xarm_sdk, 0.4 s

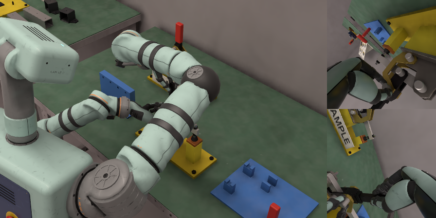R 536 -75 241, -6 -47 -88, 98 -20 3, 3, tips 14 29 104, 19 45 106, 5 45 106. L 509 -66 176, 97 -25 -8, 26 94 21, 3, tips 13 -29 104, 13 -51 105, 6 -38 52. Base. Camera -344 -616 1034, 64 41 -65, 55 -84 1
right.set_servo_cartesian([536.4, -75.4, 240.7, 177.7, 28.0, 77.7])
right.set_gripper_position(32)
right.move_thumb(13.5, 29.4, 104.5)
right.move_index(18.8, 44.9, 106.4)
right.move_middle(5.4, 45.2, 105.9)
left.set_servo_cartesian([508.9, -66.1, 176.2, 109.9, 77.2, 95.1])
left.set_gripper_position(34)
left.move_thumb(13.5, -28.9, 104.3)
left.move_index(13.4, -51.4, 105.1)
left.move_middle(5.6, -38.1, 52.4)
base.move(0.0, 0.0, 0.0)

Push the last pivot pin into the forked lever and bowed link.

right.set_servo_cartesian([536.5, -75.7, 239.9, 177.8, 28.0, 77.7])
right.set_gripper_position(105)
right.move_thumb(13.2, 24.6, 104.7)
right.move_index(18.5, 51.1, 106.2)
right.move_middle(4.8, 50.4, 105.5)
left.set_servo_cartesian([509.0, -65.6, 176.3, 109.9, 77.2, 95.2])
left.set_gripper_position(92)
left.move_thumb(13.3, -23.3, 104.3)
left.move_index(13.4, -56.7, 105.1)
left.move_middle(5.5, -38.2, 53.3)
base.move(0.0, -0.1, 0.0)
